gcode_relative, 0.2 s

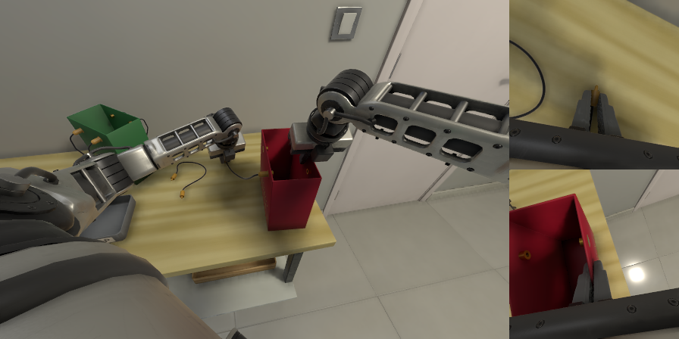R 487 144 159, 32 25 -91, 62 -79 0, 3. L 496 422 21, 24 35 -91, 82 -57 0, 11. Base. Head 33 44. Camera 109 45 474, 61 40 -69, 55 -84 0

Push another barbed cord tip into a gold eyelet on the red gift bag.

T1 G91 G1 X0.0 Y0.0 Z0.0 A0.0 B0.0 C0.0 S0.0
T2 G91 G1 X-3.2 Y-2.4 Z19.6 A0.0 B0.0 C-4.6 S0.0
